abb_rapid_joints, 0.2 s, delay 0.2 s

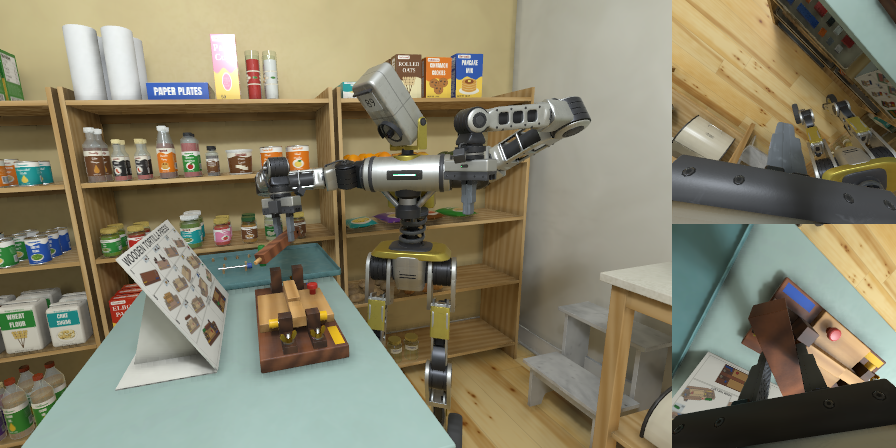R joints 72 73 -60 117 92 -97 48, 389 -310 196, 8 9 -99, 9 99 9, 32. L joints 135 48 -118 112 -60 87 28, 380 200 288, 0 0 -100, -48 -88 0, 0. Torso joints 462. Base. Camera 1285 192 439, -92 -35 -20, -34 94 -4
T_ROB_R: MoveAbsJ [72.0,72.8,-59.7,116.5,91.6,-97.2,47.6], vmax, fine, tool0;
T_ROB_R: g_MoveTo 31.7;
T_ROB_L: MoveAbsJ [135.4,47.8,-117.5,112.5,-60.4,87.1,27.9], vmax, fine, tool0;
T_ROB_L: g_MoveTo 0.0;
Set_torso [462.1];
Set_base [0.0,0.0,0.0];

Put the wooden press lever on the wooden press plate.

T_ROB_R: MoveAbsJ [73.0,58.4,-60.5,105.3,84.9,-94.3,17.4], vmax, fine, tool0;
T_ROB_R: g_MoveTo 0.4;
T_ROB_L: MoveAbsJ [135.4,47.9,-117.5,112.5,-60.4,87.1,27.9], vmax, fine, tool0;
